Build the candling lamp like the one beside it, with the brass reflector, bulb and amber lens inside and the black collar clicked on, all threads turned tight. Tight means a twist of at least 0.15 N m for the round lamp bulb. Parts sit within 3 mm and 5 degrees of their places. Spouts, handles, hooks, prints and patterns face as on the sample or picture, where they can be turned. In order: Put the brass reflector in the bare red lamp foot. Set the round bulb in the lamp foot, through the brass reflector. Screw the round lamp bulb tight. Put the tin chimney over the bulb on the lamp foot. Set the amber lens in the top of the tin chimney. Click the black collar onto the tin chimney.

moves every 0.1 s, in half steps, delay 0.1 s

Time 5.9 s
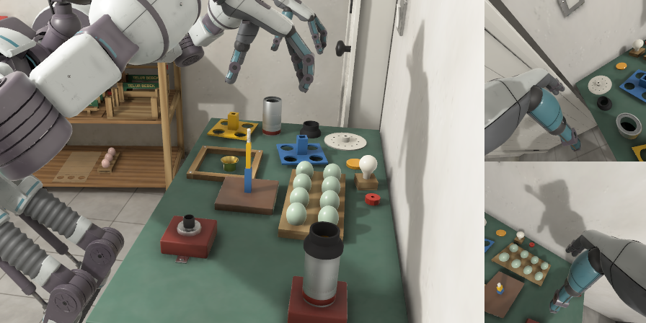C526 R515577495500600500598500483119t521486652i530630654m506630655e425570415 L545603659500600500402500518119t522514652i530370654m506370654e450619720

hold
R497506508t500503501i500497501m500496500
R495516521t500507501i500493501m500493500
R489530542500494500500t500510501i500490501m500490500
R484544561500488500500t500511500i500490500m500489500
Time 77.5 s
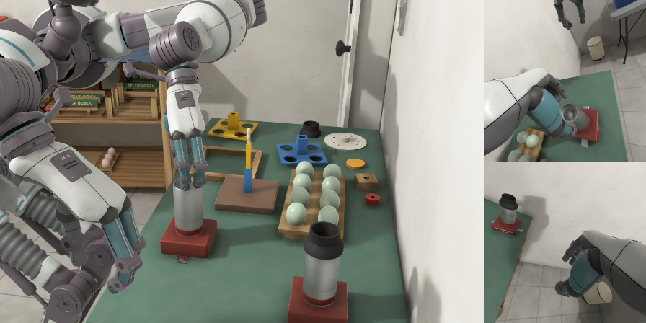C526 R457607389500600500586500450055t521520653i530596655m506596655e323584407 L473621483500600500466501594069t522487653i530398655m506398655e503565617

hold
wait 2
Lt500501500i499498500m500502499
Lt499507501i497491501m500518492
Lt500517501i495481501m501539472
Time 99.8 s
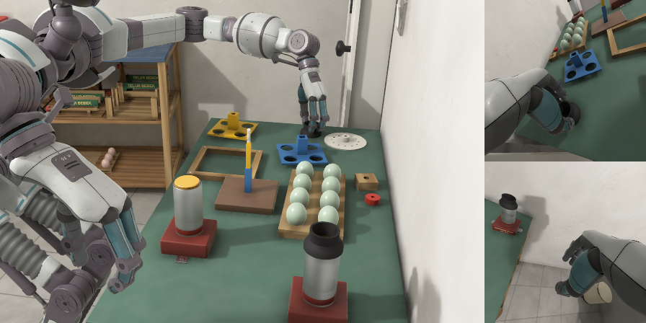C526 R457608389500600500586500450055t521520653i530596655m506596655e323584407 L555656630500600498466502594041t522474653i530414654m505413654e457599719

L500482500
L496462497e498482502
L491442489
L478422473t501482497i499512497m500507498
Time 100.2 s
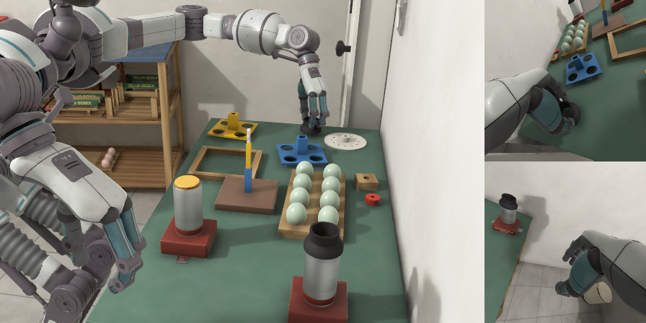C526 R457608389500600500586500450055t521520653i530596655m506596655e323584407 L555652630500600498466502594041t522474653i530414655m506413654e457597719

L462416455t501483497i499511497
L448422438
L440432429t501480496i500513497e500472500
L433444422t502477495i500514497m501508498
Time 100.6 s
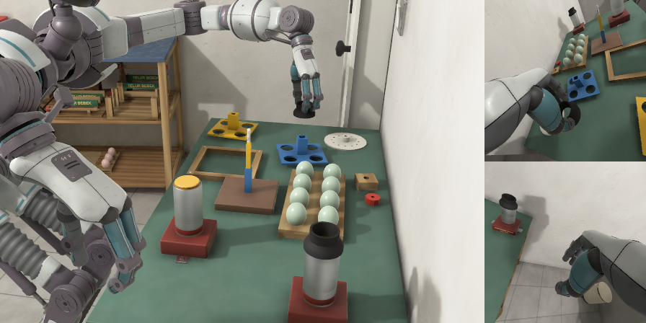C526 R457608389500600500586500450055t521520653i530596655m506596655e323584407 L546635619500600499466501594041t522475653i530414654m505413654e457593720

L431450418t502475494i500516496m501509497
L427462417
L428464417
L426470415e520480483
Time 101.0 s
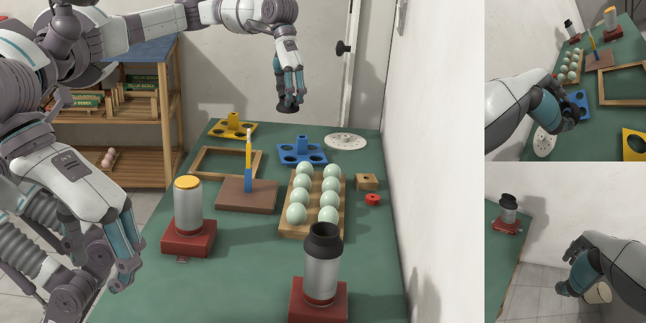C526 R457608389500600500586500450055t521520653i530596655m506596655e323584407 L532625603501600499466501594041t522475653i531414655m505413654e459589718

Re498502500 L426474411e526478480
L426476411e533478472
L427480409e540484465
L431478408e541478462
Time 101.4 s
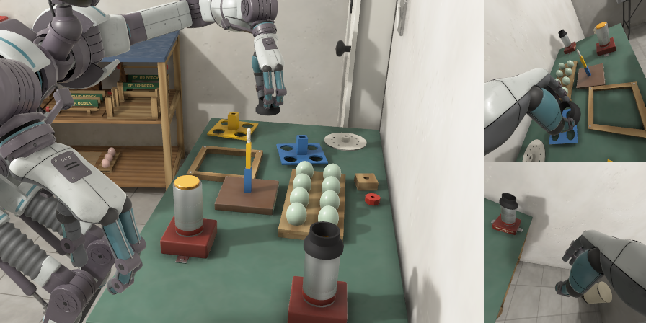C526 R457608389500600500586500450055t521520653i530596655m506596655e323584407 L516620585500600499466501594041t522475653i531414655m505413654e464585714

L429484406e548478451
L431486406e551474445
L433486404
L437486401
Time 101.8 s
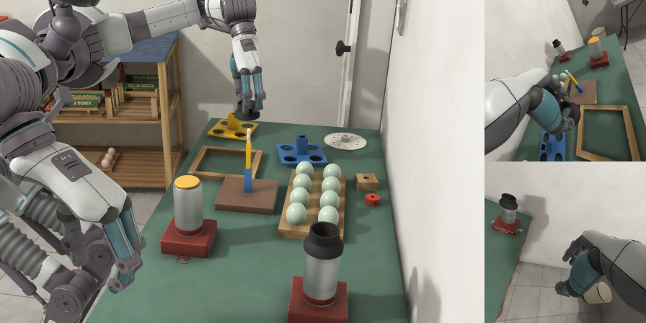C526 R457608389500600500586500450055t521520653i530596655m506596655e323584407 L502616566500600499466501594041t522475653i531414655m505413654e474580704

L438486399e560472417
L442488397e558466408
L444488396e556466402
L448490396e553470394
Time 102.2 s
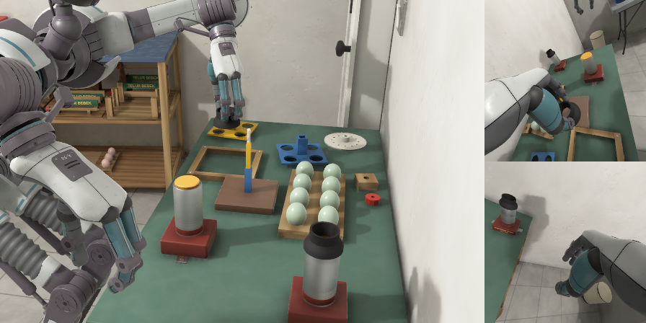C526 R457607389500600500586500450055t521520653i530596655m506596655e323584407 L490614545500600499466501594041t522475653i531414655m505413654e486573686

L454486393e548470393
L457488391e543470383
L461490388e537470382
L465492388e530474379
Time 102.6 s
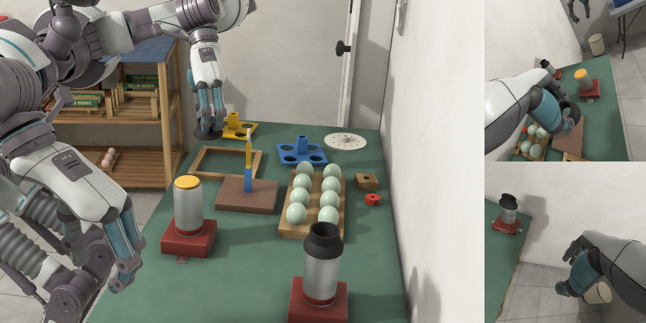C526 R457607389500600500586500450055t521520653i530596655m506596655e323584407 L480611523500600500466500594041t522475653i531414655m505413654e496566663

L471492387e522474378
L477496386e516480377
L481500387e513492383
L488506397e506496392
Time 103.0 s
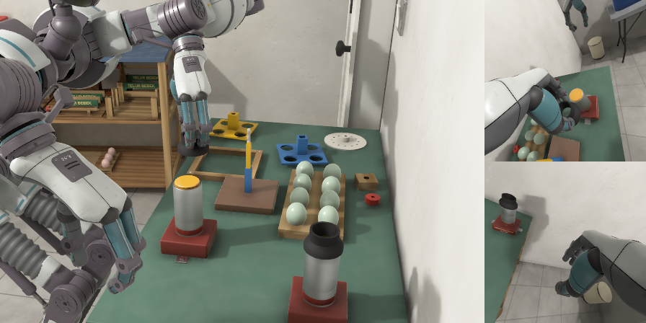C526 R457608389500600500586500450055t521520653i530596655m506596655e323584407 L475610499500600500466500594041t522475653i531414655m505413654e501561637

L492512412e503500415
L498518442
L500518470
L501516492
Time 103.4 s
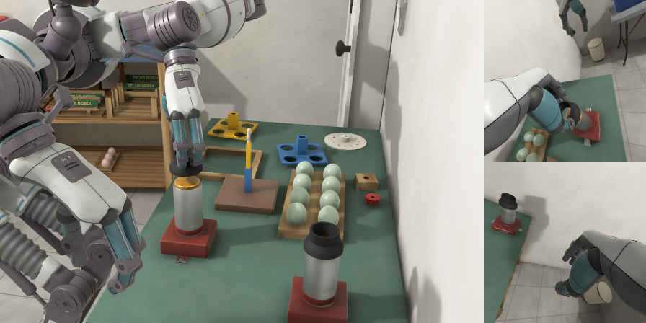C526 R457608389500600500586500450055t521520653i530596655m506596655e323584407 L473613483500600500466500594041t522474653i531414655m505413654e502560618

L502508500t502482497i498512497m501507498
Lt502483497i498511497
L502502500
hold
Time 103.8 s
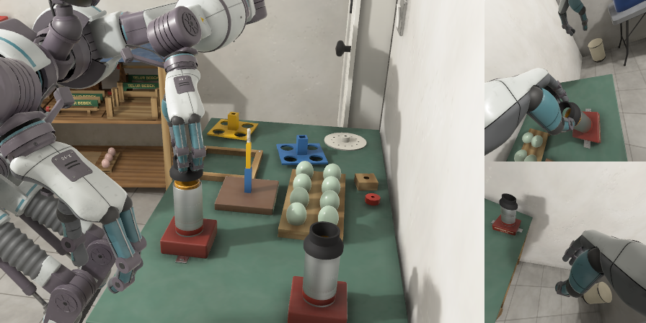C526 R457607389500600500586500450055t521520653i530596655m506596655e323584407 L473614483500600499466501594041t522475653i530414654m506413654e503562617

hold
hold
L500512500t502476495i500515497m501508498
L500524500t502474494i500516496m501509497
L500532500
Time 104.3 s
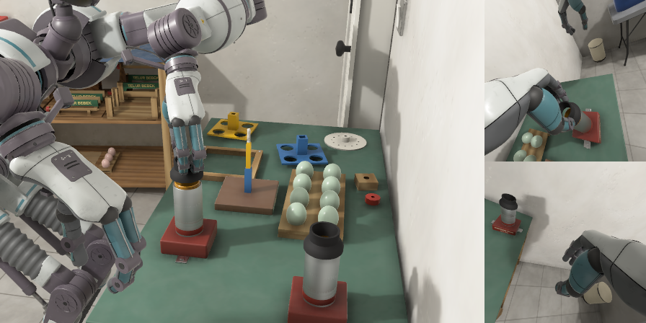C526 R457607389500600500586500450055t521520653i530596655m506596655e323584407 L473616483500600499466501594041t522475653i530414655m506413655e503563617

L502530500
L500528500
L500524500e502510498
L500522500e502506502
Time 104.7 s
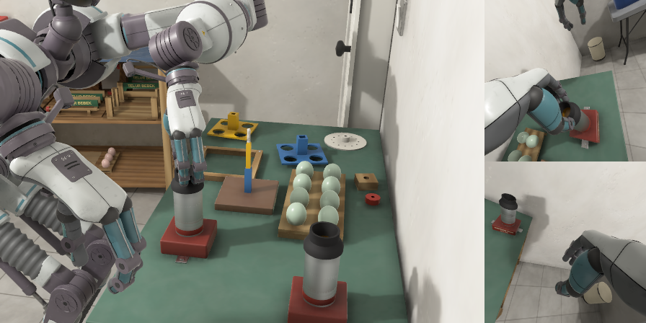C526 R457607389500600500586500450055t521520653i530596655m506596655e323584407 L474621482500600499466501594041t522475653i530414654m506413654e504567617

L500528500500500500500t502471493i499518495m500510497e502510500
L500528500t502467491i499521494m500511497
Lt502464490i499522494m500513497
Li499521494
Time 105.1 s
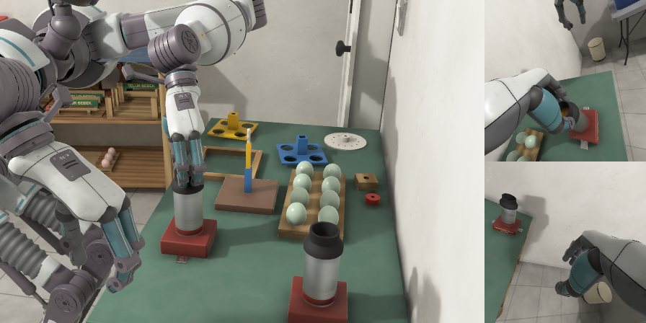C526 R456607389500600500586500450055t521520653i530596655m506596655e323584407 L473623482501600498466502594038t523473653i530416654m505413654e504567617

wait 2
L502514502
L502508502
L504504501
L502500502
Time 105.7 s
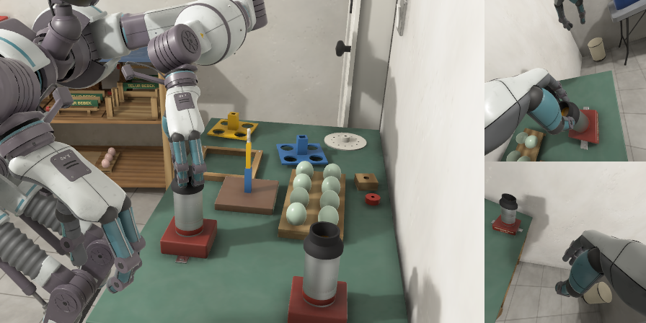C526 R457607389500600500586500450055t521520653i530596655m506596655e323584407 L473623482501600498466502594038t523473653i531416654m505413654e504567617

L502494502
L502490502
L502490500t501472492i499517495m501511496
hold
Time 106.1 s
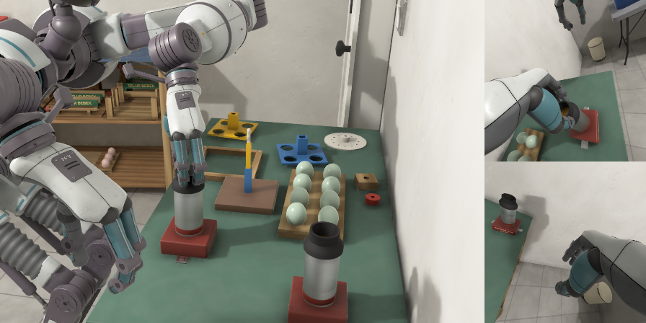C526 R457608389500600500586500450055t521520653i530596655m506596655e323584407 L474622482500600498466502594038t523473653i531416654m505413655e504566617

Lt502469491i499519494m502512496
Lt502465490i499521494m502513496
hold
hold
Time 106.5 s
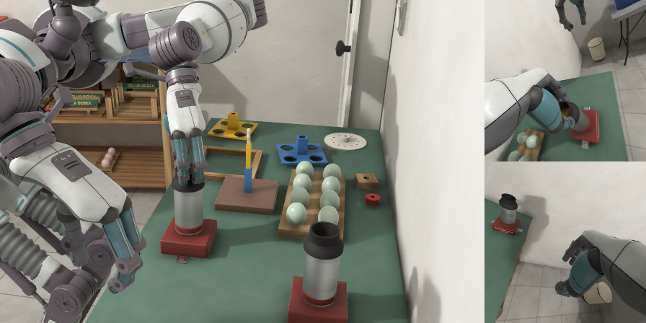C526 R457608389500600500586500450055t521520653i530596655m506596655e323584407 L474621482500600498466502594038t523473653i531416654m505413655e504566617

L498502500
L498506500
L500508502t502468491i499519494
Lt501476494i499514496m500509497
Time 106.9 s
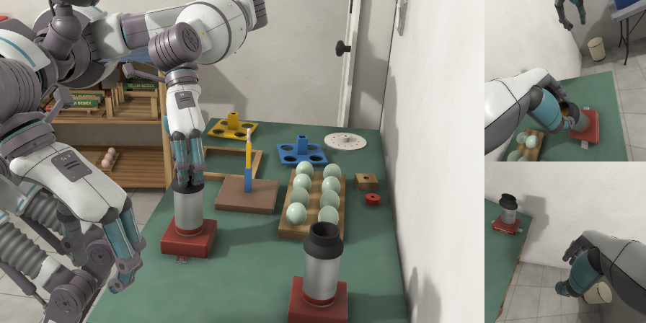C526 R457608389500600500586500450055t521520653i530596655m506596655e323584407 L473622482500600498466502594038t523473653i531416654m506413655e504567617

Lt500492499i499505499m500503499
L500502500t500501500i499500500m500499500
Li500499500
L500502500
Lt500500499i500499500m500499500
Lt500502500i500497500m500497500
Lt499505500i500492500m500493500
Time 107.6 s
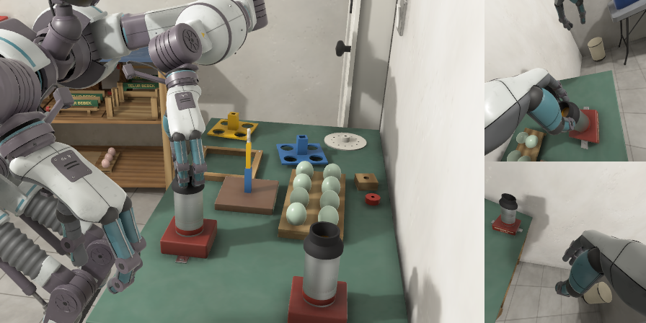C526 R457608389500600500586500450055t521520653i530596655m506596655e323584407 L473622482500600498466502594043t523476653i531414655m505411655e504567617

Lt499508500i499487500m501491500
Lt499509500i499486500m501490500
Lt499509500i499489500m500490500
Lt499509500i500491500m500490500
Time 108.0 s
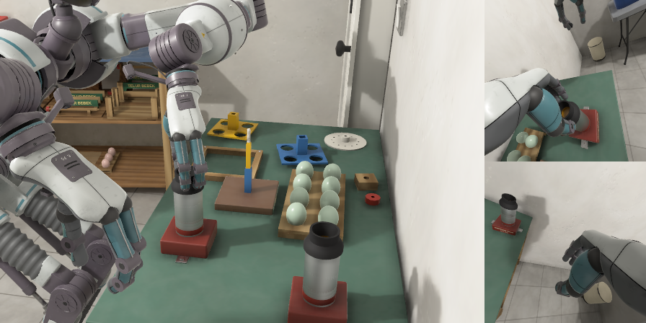C526 R457608389500600500586500450055t521520653i530596655m506596655e323584407 L473622482500600499466501594062t522483653i530401655m506401655e504567617

Lt500510500i500491500m500490500
Lt500511500i500490500m500490500
Li500492500m500493500
hold
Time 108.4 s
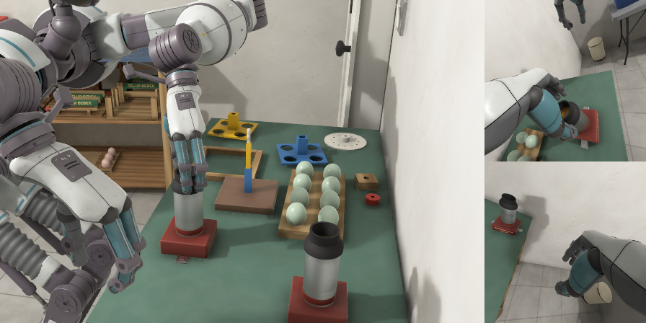C526 R457608389500600500586500450055t521520653i530596655m506596655e323584407 L473622482500600499466501594087t521495653i530389655m506388655e504567617

hold
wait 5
L500496500
L500484500
L500470500
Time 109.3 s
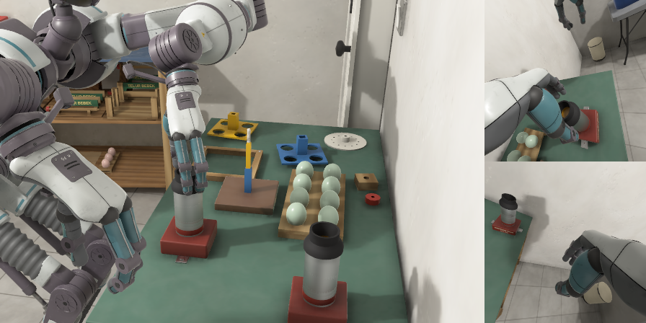C526 R457608389500600500586500450055t521520653i530596655m506596655e323584407 L473622482500600499466501594095t521500653i530384655m506385655e504567617

L499452504e493468507
L495438511e489458509
L488434528
L480440545
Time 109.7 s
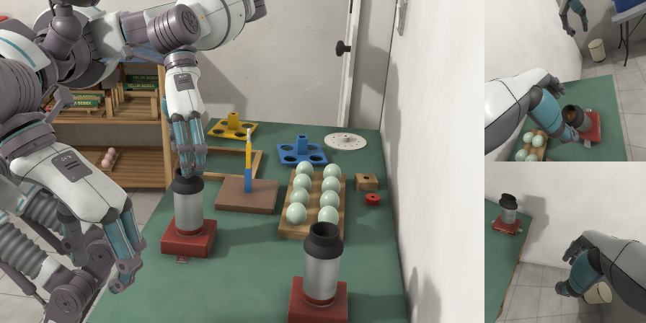C526 R457608389500600500586500450055t521520653i530596655m506596655e323584407 L473612484500600499466502594095t521500653i530384655m506385655e502561618

L476456560
L476470562
L480484549
L488492532e494486529
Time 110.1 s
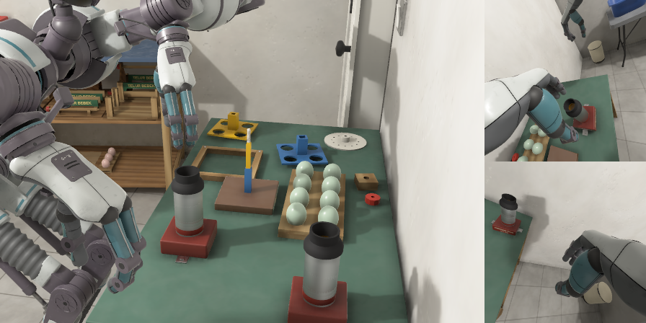C526 R457607389500600500586500450055t521520653i530596655m506596655e323584407 L468603496501600498466502594095t521500653i530384655m506385655e501557628

L494498515e496490515
hold
hold
hold
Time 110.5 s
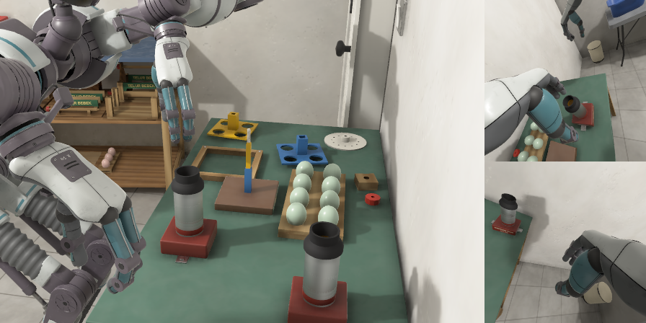C526 R457608389500600500586500450055t521520653i530596655m506596655e323584407 L467603498501600498466502594095t521500653i530384655m506385655e500555632

hold
hold
hold
hold
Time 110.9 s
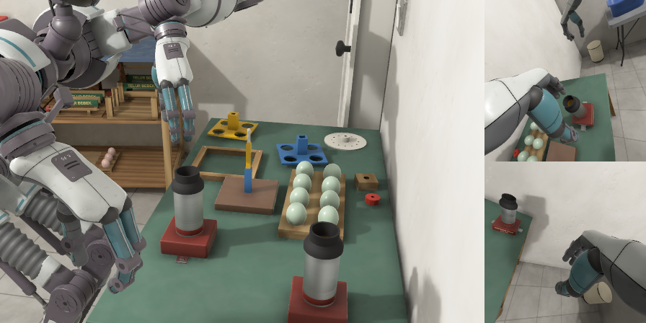C526 R457608389500600500586500450055t521520653i530596655m506596655e323584407 L467603498500600499466501594095t521500653i530384655m506385655e500555632

hold
hold
hold
hold
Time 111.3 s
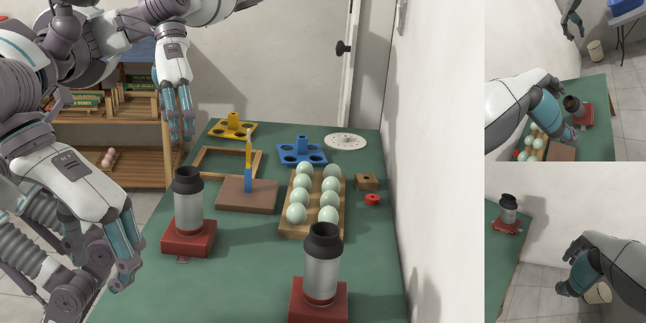C526 R457608389500600500586500450055t521520653i530596655m506596655e323584407 L467603498500600499466501594095t521500653i530384655m506385655e500555631

done
